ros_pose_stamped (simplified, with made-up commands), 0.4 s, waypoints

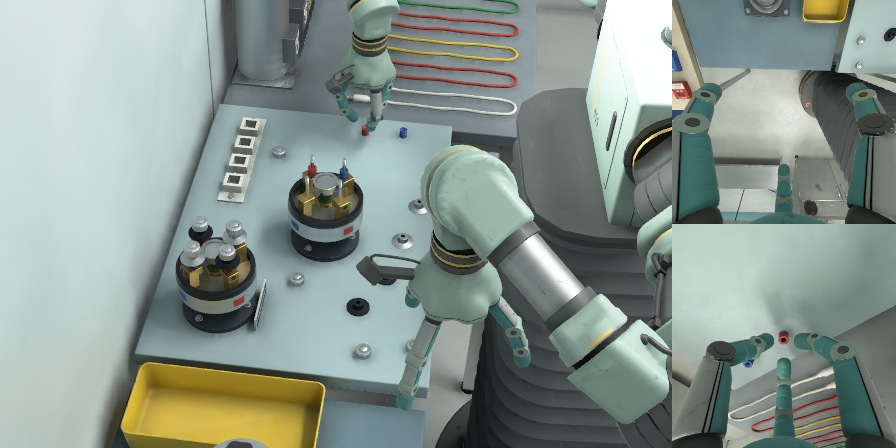R 428 -351 39, 0 0 -100, 34 -94 0, 28, tips 0 -22 147, 19 11 146, -19 11 146. L 329 411 329, 0 0 -100, 45 -89 0, 142, tips 0 82 147, 71 -41 147, -71 -41 147. Base. Camera 429 1178 1266, 2 -71 -70, -100 -5 2
right_pose: {position: {x: 0.4283, y: -0.3506, z: 0.0390}, orientation: {x: -0.985, y: -0.174, z: 0.002, w: 0.001}}
right_gripper: {position: 0.0279}
right_thumb: {thumb_x: 0.0000, thumb_y: -0.0219, thumb_z: 0.1467}
right_index: {index_x: 0.0191, index_y: 0.0108, index_z: 0.1462}
right_middle: {middle_x: -0.0191, middle_y: 0.0110, middle_z: 0.1463}
left_pose: {position: {x: 0.3288, y: 0.4112, z: 0.3292}, orientation: {x: -0.973, y: -0.230, z: 0.001, w: 0.001}}
left_gripper: {position: 0.1421}
left_thumb: {thumb_x: 0.0000, thumb_y: 0.0820, thumb_z: 0.1466}
left_index: {index_x: 0.0711, index_y: -0.0411, index_z: 0.1465}
left_middle: {middle_x: -0.0711, middle_y: -0.0410, middle_z: 0.1465}
base: {forward: 0.0000, left: 0.0000, turn_left: 0.000}

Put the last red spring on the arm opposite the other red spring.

right_pose: {position: {x: 0.4297, y: -0.3467, z: 0.0153}, orientation: {x: -0.985, y: -0.174, z: 0.002, w: 0.001}}
right_gripper: {position: 0.0137}
right_thumb: {thumb_x: 0.0000, thumb_y: -0.0129, thumb_z: 0.1468}
right_index: {index_x: 0.0127, index_y: 0.0078, index_z: 0.1463}
right_middle: {middle_x: -0.0127, middle_y: 0.0076, middle_z: 0.1464}
left_pose: {position: {x: 0.3289, y: 0.4113, z: 0.3292}, orientation: {x: -0.973, y: -0.230, z: 0.001, w: 0.002}}
